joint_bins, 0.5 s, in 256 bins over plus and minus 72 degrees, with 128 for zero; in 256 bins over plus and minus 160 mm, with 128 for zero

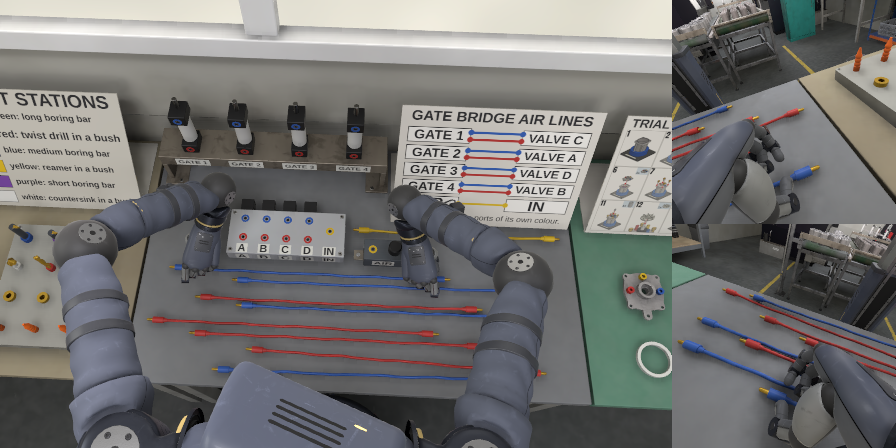R joints 76 24 -111 65 100 -103 -130, 470 -256 14, 0 -40 -92, -100 -1 1, 10, tips 17 29 106, 17 65 108, 6 43 74, -10 40 66, -21 39 60. L joints 85 29 -125 70 -72 96 46, 468 312 34, 0 40 -91, 100 1 0, 10, tips 17 -29 106, 18 -65 108, 6 -43 74, -10 -40 66, -21 -39 60. Torso joints 742. Base. Camera 82 -48 1191, 40 2 -92, 5 -100 0

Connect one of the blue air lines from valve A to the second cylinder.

127 124 128 121 126 127 121 28 128 128 128 128 128 128 128 128 128 128 128 128 128 128 128 125 129 127 124 126 126 124 26 128 128 128 128 128 128 128 128 128 128 128 128 128 128 128 128 128 128 128
